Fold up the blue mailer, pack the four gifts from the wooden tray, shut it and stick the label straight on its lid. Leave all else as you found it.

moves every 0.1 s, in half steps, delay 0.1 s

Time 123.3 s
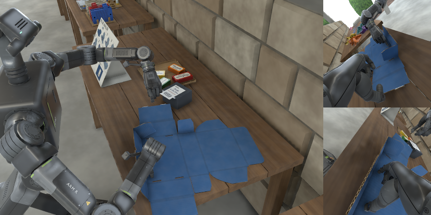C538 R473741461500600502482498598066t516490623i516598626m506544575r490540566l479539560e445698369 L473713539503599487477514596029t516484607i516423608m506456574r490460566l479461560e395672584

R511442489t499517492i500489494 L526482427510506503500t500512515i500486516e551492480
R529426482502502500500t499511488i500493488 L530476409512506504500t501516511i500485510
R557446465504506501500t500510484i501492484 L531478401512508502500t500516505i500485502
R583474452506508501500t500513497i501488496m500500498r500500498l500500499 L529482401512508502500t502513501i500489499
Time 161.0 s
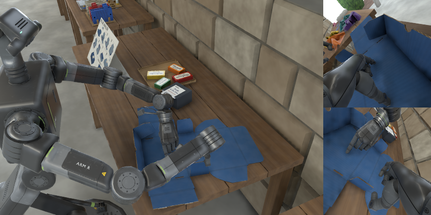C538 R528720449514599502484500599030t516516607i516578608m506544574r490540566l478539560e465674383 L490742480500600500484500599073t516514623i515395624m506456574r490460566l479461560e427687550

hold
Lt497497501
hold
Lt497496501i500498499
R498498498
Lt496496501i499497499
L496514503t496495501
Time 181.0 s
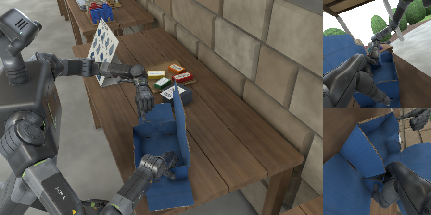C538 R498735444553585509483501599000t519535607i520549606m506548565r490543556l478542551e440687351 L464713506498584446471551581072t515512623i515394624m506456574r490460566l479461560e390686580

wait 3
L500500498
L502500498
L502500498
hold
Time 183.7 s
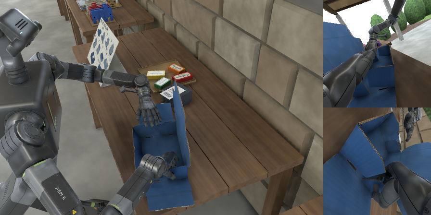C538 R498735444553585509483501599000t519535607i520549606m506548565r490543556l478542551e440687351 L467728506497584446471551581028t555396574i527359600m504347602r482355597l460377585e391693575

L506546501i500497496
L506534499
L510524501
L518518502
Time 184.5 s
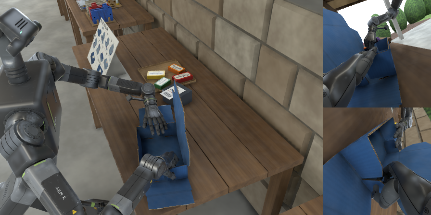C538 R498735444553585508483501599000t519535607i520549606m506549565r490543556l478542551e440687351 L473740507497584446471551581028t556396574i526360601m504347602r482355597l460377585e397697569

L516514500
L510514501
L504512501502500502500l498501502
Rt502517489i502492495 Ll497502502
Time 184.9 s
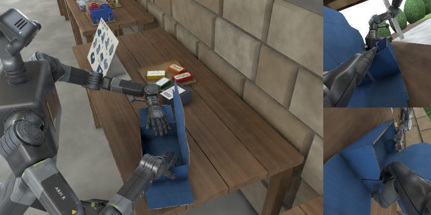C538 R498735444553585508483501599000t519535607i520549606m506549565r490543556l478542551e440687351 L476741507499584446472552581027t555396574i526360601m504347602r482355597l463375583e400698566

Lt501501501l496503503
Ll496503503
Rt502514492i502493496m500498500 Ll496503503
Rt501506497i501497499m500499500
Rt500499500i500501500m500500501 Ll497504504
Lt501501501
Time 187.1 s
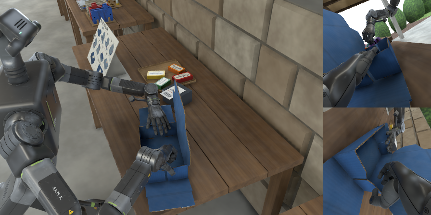C538 R497722442552585509483500599017t517524606i517570608m506543576r490540569l478539559e441682348 L477740507501584446474552581028t556396575i526360601m504347602r482355597l460377586e400698566

R492454487r500500498 Lt499500500l498502500
R495474493r500500498 Ll498501499
Rr500500498 Lt498499500l498500498
Ll498500498
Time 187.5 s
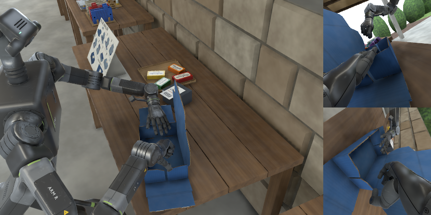C538 R495714440552585509483500599017t517524606i517570608m506543574r490540567l478539559e440677345 L477740507501584446474552581028t555396574i526360601m504347602r482355597l460377585e400698566

L498516502l498500498
Lt500500501l498500497
Ll498500497
Lt501501501l498499497
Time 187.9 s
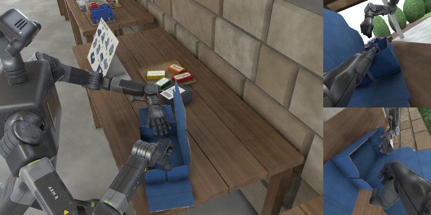C538 R495714440552585509483500599017t517524606i517570608m506543574r490540566l478539559e440677345 L476741507500585447473551581027t554395574i526360601m504347602r482355597l459375581e400698566

R502500502 Lt499500501l499504502
R502500502 Lt501501501l500502502
Ll500502503
Ll500501502
Lt502502502l500502504
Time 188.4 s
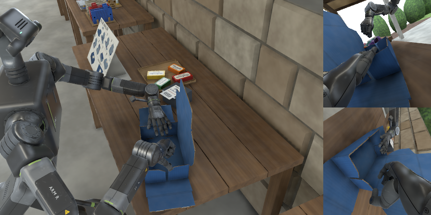C538 R495714440552585509483500599017t517524606i517570608m506543574r490540566l478539559e440677345 L477741507498584446472551581027t554395574i526360601m504347602r482355597l459375580e400698566

hold
Rt500500501i499501502 Ll500502504
Rt501495508i499507510m500501509r500500503l501500501 Ll500503504
Rt500483516i500520517m499509530r500500521l502497511 Ll500503505
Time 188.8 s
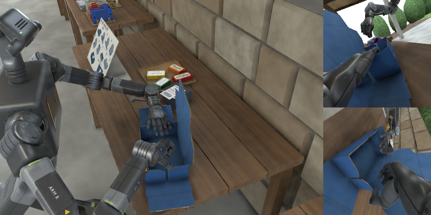C538 R495714440552585509483500599017t517524607i517570608m506543574r490540566l478539559e440677345 L477741507499584446472551581028t555396575i526360601m504347602r482355597l459375581e400698566

Rt500472516i502527514m498535547r498523548l500507536 Ll500503505
R500500500t500471508i504526505m498554539r496554551l495538547 Lt502501500l500503505
Rt499482501i503512500m499547519r498564530l491565529 Ll499504504
Rt498491498i503506499m500526503r500539507l493551508 Ll498503503
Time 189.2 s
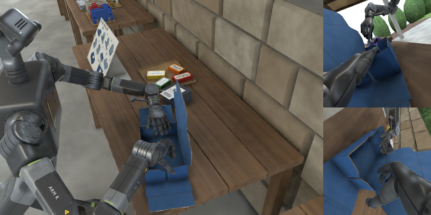C538 R495714440552585509483500599075t517497625i518600625m504575622r488561615l478547597e440677345 L477741507499584446473551581028t555396575i526359601m504347602r482355597l461375583e400698566

Rm500514499r501517498l498528495 Ll498503503
Rr500507499l500511496 Lt501501501l498503504
Rm500505500 Ll498504504
Lt500500501
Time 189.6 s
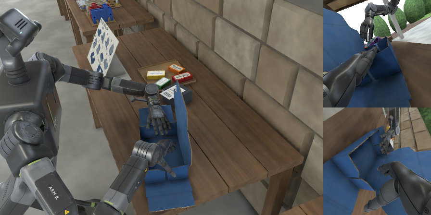C538 R495714440552585509483500599096t516488623i521606624m504605625r487604622l472602604e440677345 L477741507499584446473551581028t556396574i526359601m504347602r482355597l461376584e400698566

Rl500502499 Li500501500l497504504
Rt502511502i500501500m500488501r500494501l500492504 Li501497496l498504504
Rt503521503i501490503r499488503l497490505 Lt501501501
Rt503527504i502488504m499488501r497487502l497489505 Lt501501501l498503503
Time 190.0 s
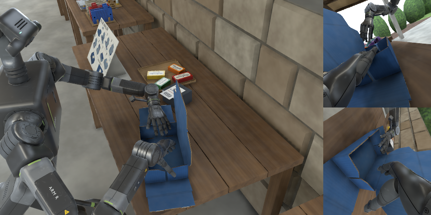C538 R495714440552585509483500599096t516490624i521606624m504604626r487605622l472602604e440677345 L477741507499584446473551581027t556396574i526361603m504347602r482355597l460378585e400698566

Rt502524502i503488503m498493502r496487502l498489504
Rt502523500i501487502m498494502r498487501l498489503 Li500497496
Rt502524498i500488502m499493502r500488500l499489503 Li500501500l498502502
Ri499488501m500492501r501488500l499489502 Li500497496
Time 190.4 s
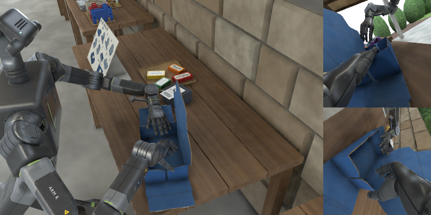C538 R495714440552585509483500599054t519521627i524590628m502590628r484588625l469586610e440677345 L477741507500584446473551581028t556396574i527359601m504347602r482355597l460378586e400698566

Rt501510498i499488500m501491500r501488499l500489501 Lt500501501
Ri499488500m501491500r501489499l500489501 Ll498502502
Ri499488499m500491500r501490499l501490500
Ri499488498m500492500r501491499l502492500 Lt501501501
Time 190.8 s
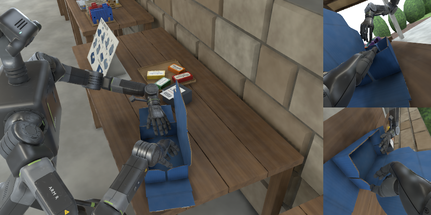C538 R495714440552585509483500599024t521538625i523574629m503580629r485572624l468572612e440677345 L477741507499584446473551581028t555396574i526359601m504347602r482355597l460378586e400698566

Ri499488498m500491499r501491499l501496500 Lt500500501i500501500
Ri499488497m501491499r502491498l501497499 Lt501501501i500497496
R500500500t494500500i499490498m501490497r502493498l504488497
R502500486505504505500t494503500i500492498m501488497r501492499 Ll498502503
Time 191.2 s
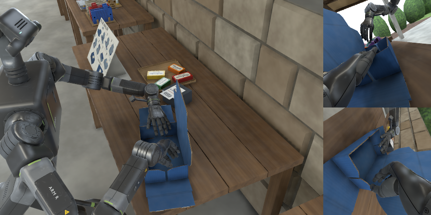C538 R495714440552585509483500599010t521539625i521559627m503569628r486561623l469564612e440677345 L477741507499584446473551581027t555396575i526361602m504347602r482355597l460378585e400698566

R502498470511510509500m500490498
R505500448516514514500t499504500i500497500r500495500 Lt500500501i500501500
R504502436522518517500m500495500 Lt501500500i501497496l498502502
R508502426526520519500m500495500 Ll498503503
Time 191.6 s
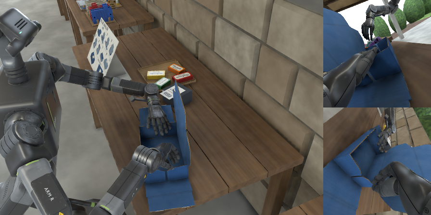C538 R495714434547587512489493599000t515540625i521552626m504556625r487553622l473553610e436675340 L477740507500584446473552581028t555396575i526360601m504347602r482355597l460376584e400698566

R508500426526520519500t500505498i500496498m500499499
R506500426526520519500t501510497i500494498m500499499 Li500497496l499503503
R506502426526522519500t500506498i500496499 Li500501500l499503504
R506502426525522521500t500506498 Li500497496
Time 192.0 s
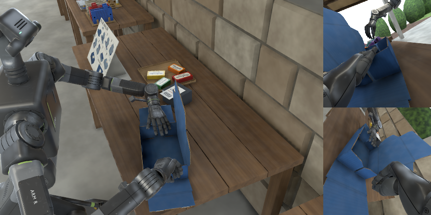C538 R495715419538590522505474596000t515542625i522552626m504553625r488551622l473553610e425667331 L476741507500584446473551581028t556396574i527359600m504347602r482355597l460377585e400698566

R506502426525520521500
R506500426525520521500 Ll498503504
R505502428526520519500e476464485 Ll498504505
R507512430524520519500e483472490 Li500501500
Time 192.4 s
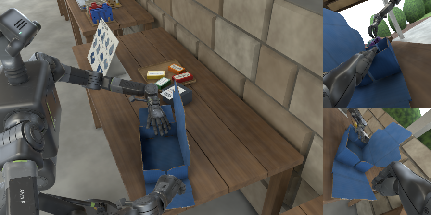C538 R496715403529590534524459588000t514543624i522552626m504553625r488551622l473553610e416661326 L477740507500584446473552581028t556396574i526359600m504347602r482355597l460376584e400698566

R507526432524518515500e481496493 Li500498497
R505546448519512509500e484538502 Li500497496l498504504
R502568466514506502500t501504498i499497498e485574510
R504576484510502499500e485594520 Ll498503503
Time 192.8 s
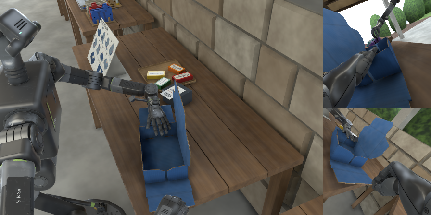C538 R497720390525586545539449577000t514543624i522552626m504553625r488551622l473553610e413660325 L477740507500584447473552581027t556396574i526360602m504347602r482355597l460377585e400698566

R503574494508500497500e484596526 Ll498503502
R501564508506500497500e486584528
R497554520504500497500e488572529
R498534530502500498500t501506498e488554527 Lt500501501l498504503
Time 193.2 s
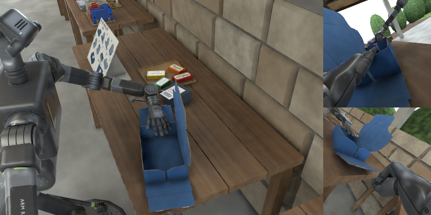C538 R497735388527582551538443572000t514541624i521549625m504552625r488551622l473553610e409679330 L477741507500584447473551581027t556396574i526360601m504347602r482355597l460378586e400698566

R495522536e489542521 Ll499504504
R497510538500500500500i501500499e490532517 Ll499503503
R495504536i501500500e490526513
R499498522t501505498e493514507 Lt500501501
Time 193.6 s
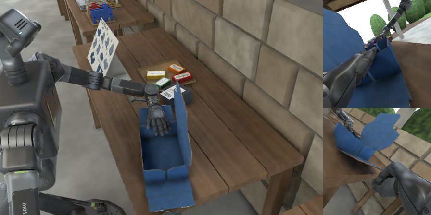C538 R496741394527581552538441572000t514541624i521549625m504552625r488551622l473553610e407689334 L477741507499584446473551581027t554396574i526360601m504347602r482355597l460380587e400698566

R499500510
Ll499502503
R502498502i500501500
Lt502501501
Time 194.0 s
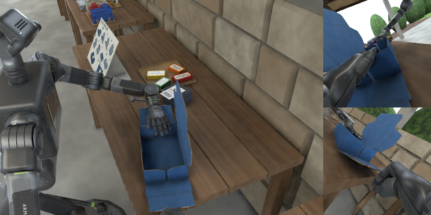C538 R496741397527581552538441572000t514541624i522549625m504552625r488551622l473553610e407691335 L477741507499584446473551581027t553396574i526360601m504347602r482355597l460379587e400698566

Lt503501501l499501502
R502498502i500502500 Ll499501501
R501486504504500499500t500497500i501508501m500507501r499507501l498507501e494506503 Lt501501501l499501501
R503472508506498497500t500480502i502523503m500518502r499516501l499516502e489514507 Lt501501500l499505505
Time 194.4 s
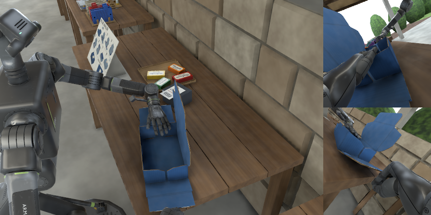C538 R496741397527581552538441572000t514541624i522549625m504552625r488551622l473553610e407691335 L477740507500584446473552581028t556396575i526360601m504347602r482355597l460376584e400698566

R500454516513496494500t500468501i502530502m500528501r500527501l499527501e489514507 Ll498503502
R497442526519492492500t501472500i500528500r501526499l500522500e489518511 Lt501500500
R493440535521488491500i498518497m501515499e493530521 Lt499499500
R494448546521486491500i498509497m501512498r500508499l501509498 Lt498499500
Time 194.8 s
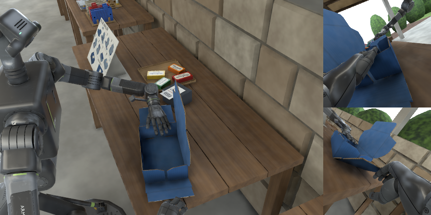C538 R495732400529575560533433567048t514513625i523576628m504578626r487577623l471578611e405693337 L477740507501584447473552581029t557397575i526360601m504347602r482355597l461377586e400698566

R495458556521482491500t500499499i499505498m500506499 Lt499500500l498501501
R498468564523480491500i500502499m500502500 Lt499500500l498501500
R509486568521478493500i500501500 Ll498502500
R521498569519476494500t500501500i500499500m500498500 Ll499505504
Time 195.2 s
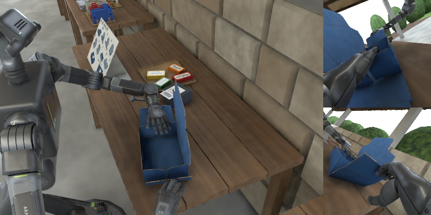C538 R494723411526562574520422559063t515509624i521586625m504587625r487585622l472587609e406701343 L477740507500584447473552581028t556396574i526360601m504347602r482355597l460376585e400698566

R517504571515472496500m500498500 Lt501501500l498503501
R504502575512470500500e560518552 Ll498506504
R495498572508468501500e555508543 Lt502501500l498504502
R491496569506468501500e555504543 Lt504502501l499500499
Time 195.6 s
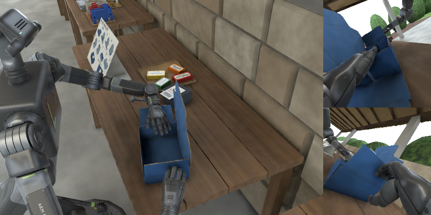C538 R496722426512552584507415552060t515509624i521584625m504585625r487585622l472587609e418707355 L477741507500585447473551581028t555396573i526359601m504347602r482355597l460379586e400698566

R490494563502466498500 Ll499498497
R491492555500468500500 Lt503502502l499497497
R492492545494478499500i500501500 Ll500501501
R493494539486492498500 Lt501502502l500502503
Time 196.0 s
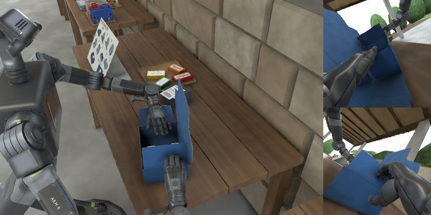C538 R493721438492550586495413549059t515509624i521583625m504585625r487585622l472587609e430707364 L477741507498584446472551581028t557396573i526359601m504347602r482355597l459377582e400698566

R494494531476500497500m500502501 Lt499501502l500503504
R495494524466500496500 Lt499501502
R498498518462500495500m500503501 Lt500501502l499502504
R498502518460500495500m500503501 Lt499501502i500501500
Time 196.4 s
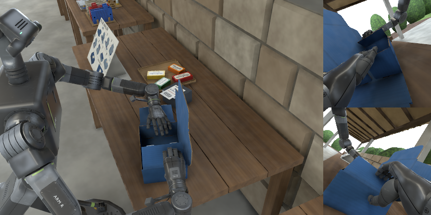C538 R492720444490562578492422561059t515509624i521584625m504583625r487585622l472587609e433705363 L477741507498584446472551581028t556397574i526359601m504347602r482355597l460377583e400698566

R498506518460500495500e523464479 Lt498501502i501497496
R498506516460500495500m500502501 Ll500504504
R498506514460500495500 Lt500500501l499504504
R498506514460500495500 Lt498499501l499504504
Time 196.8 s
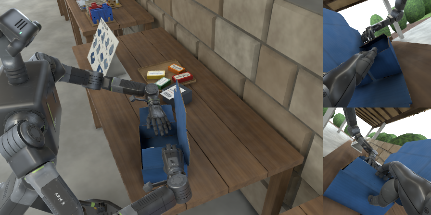C538 R492722447492581558489442581060t515509624i521584625m504585625r487585622l472587609e438698359 L477740507499584446473551581028t553397575i526360601m504347602r482355597l460377584e400698566

R500508512460500495500 Lt501500501i500497496l499504504
R500510512463500493500m500500501 Lt499500501i500501500
R498510512463500493500 Lt498500501i500497496
R498510512462500495500m500499500 Lt497500501l499503504
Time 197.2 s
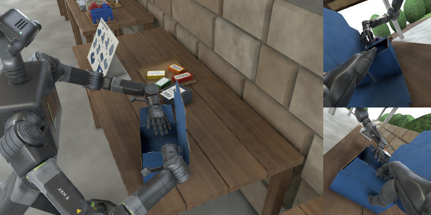C538 R492724448496594533487467593061t515509624i521584625m504586626r487585622l472587609e444692359 L477741507499584446473551581027t553396575i526360601m504347602r482355597l461379586e400698566

R498512512462500495500 Lt499500500
R499516510466500496500 Ll498503503
R499512506478500497500m500499500 Li500501500l498502502
R502506502t501500501 Lt500500501i500497496l498501501
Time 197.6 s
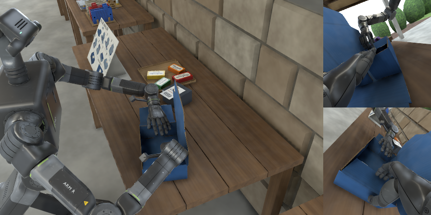C538 R492727449499600508487492599060t515509624i521584625m504585626r487585622l472587609e450688363 L477741507500584446473551581027t551395575i526359600m504347602r482355597l461379587e400698566

hold
Lt500500501
Lt499500500
R500504498498500500500t500504500i500495500m500495500r500495500l500495500 Lt500501500l498502502
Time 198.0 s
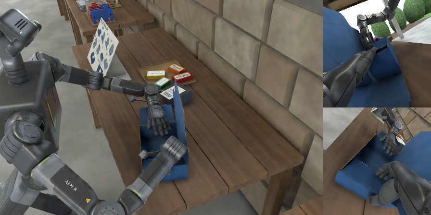C538 R492727449500600504487496599061t515509625i521584625m504585626r487585622l472587609e451687364 L477741507500584446473551581027t552395575i526359600m504347602r482355597l461377585e400698566

R501510494494502499500t500510500i500489500m500489500r500490500l500490500 Lt501501500i500501500
R501516492492502499500t500499500i500497501m500496500r500495500l500495500 Lt499500500i501497496
R503518492t500504499i500499500m500500499
R501520492 Lt498499501
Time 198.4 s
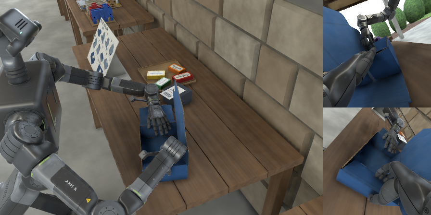C538 R492729448500600500487500599053t515512625i521579626m504580626r487578622l472580609e451687364 L477741507499584446473551581026t550395574i526360602m504347602r482355597l461377585e400698566

R501520492t500507499i500496499m500497499r500498500l500498500 Li500497496l497502502
R501520492t500506500r500495500l500495500 Li500501500
R503518492t500505500i500495500m500495500r500495500 Lt499500500i500497496
R503514494t500504500i500496500m500496500r500495500l500495500 Lt502501500l498502503
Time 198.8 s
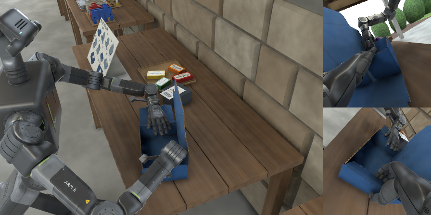C538 R492733447500600500487500599044t515518624i521576625m504578624r487575622l472577609e450688364 L476741507500584446473551581025t551394574i526361602m504347602r482355597l459377584e400698566

R503510496t500504499i500496500m500496500r500496500
Rt500504499i500496500m500497500r500496500l501496500 Lt503502500l499503504
R500504500t500504500i500496500m500497500r500498499 Li500501500l499503504
Ri500496500r500498499l500497500 Lt500501501i500498497
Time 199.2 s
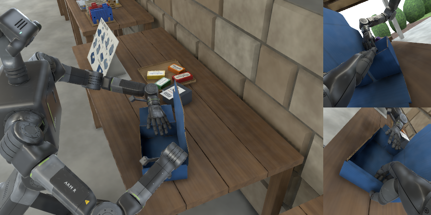C538 R492734446500600500487500599036t515522623i521573625m504574625r487571622l472572609e449689364 L477740507500584446473552581027t553395574i526359600m504347602r482355597l459375583e400698566

Rt500505500i500496500m500497500 Lt500500501l499504504
Rt501507499i500495500m500497500l500497500 Lt499500501l499504505
Rt501509498i500494499m500496500 Lt498499500i501496495l498503503
Rt500507499l500497500 Lt496499500l498504504
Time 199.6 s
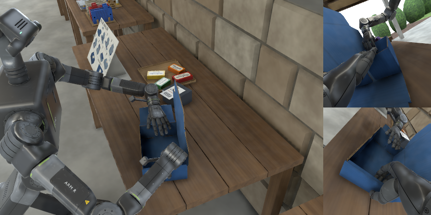C538 R492734446500600500487500599032t515523624i521570625m504571625r487570621l472569610e449689364 L477741507500584446473552581027t553396575i526360601m504347602r482355597l460375583e400698566

Rt500504499i500497499m500498500 Ll499507507
Rt500502500i500498500 Lt502500500i500501500l498505505
Rt500501500i500499500m499500500 Lt504501500i500497496l498504503
Rt501500500r500501500 Lt504501500l498503502
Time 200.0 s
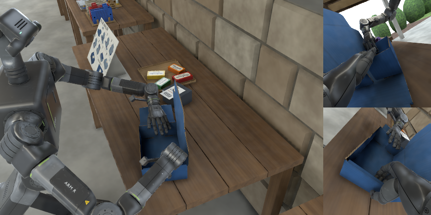C538 R492735446500600500487500599031t515523624i521569625m504570625r487570621l472567610e449689364 L477740507501584446474552581026t552395575i526361602m504347602r482355597l460378587e400698566

Ri500499500 Lt503501500l498503501
Lt503501500l498503501
Rt500501500m501500500 Ll498503501
R500502500t501508499i500497500m501499500 Lt502501500i500501500l498503500
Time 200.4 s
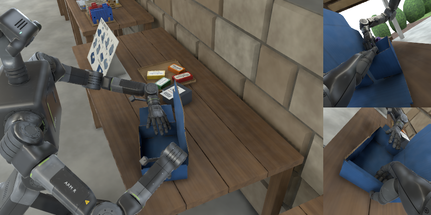C538 R492734446500600500487500599033t515522624i521570625m503570625r487570621l472567610e449689364 L477740507501584446474552581028t556396574i526359600m504347602r482355597l460378587e400698566

R496504499t502521495i500490498m501496499r500498500 Li500497496
R494508499500502500500t502524493i500488497m500495498 Lt501500500l499502499
R494508499t502524493i499488497m500493498l500498500 Lt501501501l499501500
R496508499t502520494i499488497m500494499r500498500 Lt501501502l499500500
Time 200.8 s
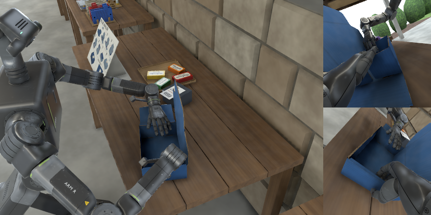C538 R492735446500600500488500599022t515529623i521566625m504567624r487569621l472567610e449689363 L477741507499584446472551581027t556395573i526359601m504347602r482355597l460380585e400698566

R498508498t503520494i499487496r500498500 Lt502502502i500501500l499500499
R499508496t503522493i500485496m500493499r500497500l500498500 Lt502502502i501498497l500500501
R499508494t503523492i500484495m500493498 Lt502502502i501497496l500499500
R499506494t503524492i500484495m500492498r501497499l501498500 Ll500501502
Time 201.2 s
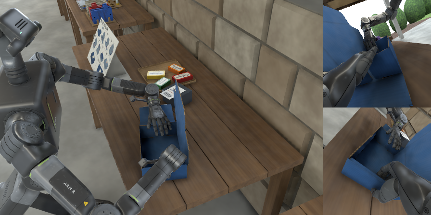C538 R492735445501600501488499599020t515531623i521565625m504566625r487566621l472564610e448689362 L477741507498584446472551581027t555396574i526361602m504347602r482355597l460378584e401698566

R499506492t504525491i499483494m500491497r501497499 Lt502502502
R499504492 Lt502502502
R499504492t504526490i499481494
R499502492t504527489i500480493m501490496 Li500497496l499502503
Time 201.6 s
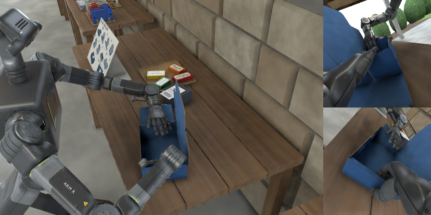C538 R492735445500600501488499599019t515532623i521566625m504566625r488566621l473563610e448689362 L477741508498584446472551581028t555396574i527360601m504347602r482355597l460378584e400698566

R499502490500500502500
R499502492504500503500t504528488i499479492m501489496
R499502494506500501500t504529487i498477492m500487496r500497499l500498500
R499500494506502501500e495496489 Ll499502503
